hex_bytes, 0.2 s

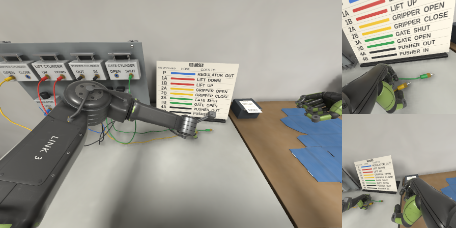R 428 257 313, -77 62 14, 17 -1 99, 15, tips 17 25 106, 17 68 107, 6 43 74, -10 40 66, -21 39 59. L 116 481 419, 37 93 8, 23 -1 -97, 15, tips 17 -26 106, 17 -69 108, 6 -43 74, -10 -41 67, -21 -39 59. Base. Camera 1344, 0 65 76, 100 0 0

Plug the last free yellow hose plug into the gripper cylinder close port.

800800800800800800D718008008008008008008008008008008008008008008007E8802839800800800D80800800800800800800800800800800800800800800800800800800
